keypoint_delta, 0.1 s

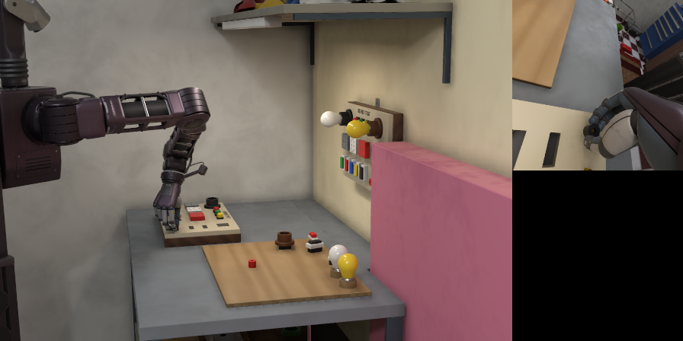R -231 510 1939, 7 97 21, -31 23 -92, 14, tips 13 26 104, 19 53 105, 5 51 104, -8 34 54, -18 33 49. Base. Camera 564, 0 18 98, 100 2 0

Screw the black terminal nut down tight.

R492499503516504478514498508t502519493i499493497m500494497r500500498l501500498 B500500500
